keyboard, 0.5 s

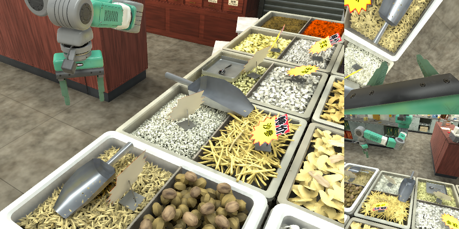R -228 410 676, -4 100 2, -96 -3 -27, 75. Base. Camera 596, 0 57 82, 100 0 0

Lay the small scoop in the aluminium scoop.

> d34 f24 s28 e20 j1
